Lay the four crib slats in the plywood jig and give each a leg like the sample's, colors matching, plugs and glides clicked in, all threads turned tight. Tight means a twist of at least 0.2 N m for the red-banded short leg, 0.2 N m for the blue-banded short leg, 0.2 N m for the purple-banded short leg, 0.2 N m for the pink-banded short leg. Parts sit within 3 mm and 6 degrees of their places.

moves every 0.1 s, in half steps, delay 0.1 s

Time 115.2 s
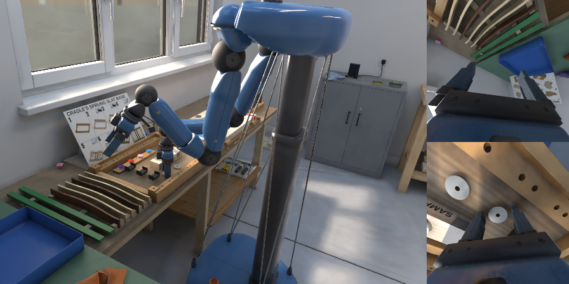C524 R456695589500600500529500404058e532626614 L415625509444582488521500402094e504633528

hold
R500498500500500500460
R500498500500500500490
R500498500500500500490
R500500500500500500490
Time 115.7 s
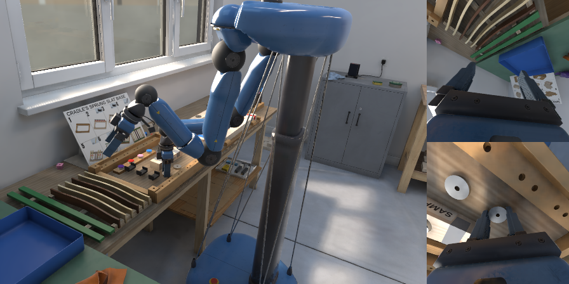C524 R456695589500600500529500404037e532626614 L415625509444582488521500402094e504633528

hold
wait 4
R501490498
R503482502500502500500
R512474521502510501500
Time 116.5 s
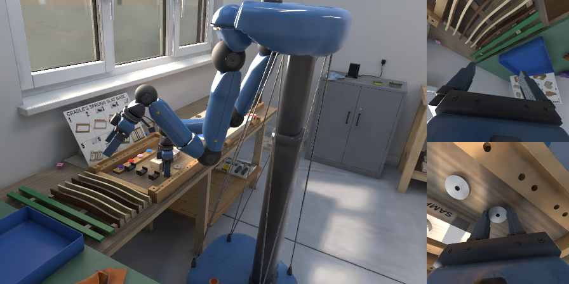C524 R456694589500600500529500404037e532626614 L415625509444582488521500402094e504633528

R523466544502518504500
R543466571503528507500
R557468591504536508500
R564474603503538507500
